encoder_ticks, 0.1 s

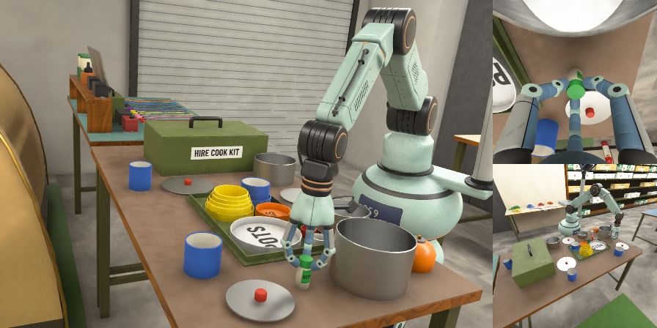R joints -12 42 86 -2 45 -23, 541 122 63, 0 0 -100, 81 59 0, 25, tips 0 -19 147, 19 11 147, -18 11 147. Torso joints 275. Base. Camera 1192 612 490, -65 -70 -28, -75 66 9
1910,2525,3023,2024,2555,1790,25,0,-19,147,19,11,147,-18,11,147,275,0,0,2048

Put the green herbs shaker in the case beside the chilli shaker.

1910,2523,3023,2024,2556,1790,9,0,-7,142,5,3,140,-4,2,140,275,0,0,2048
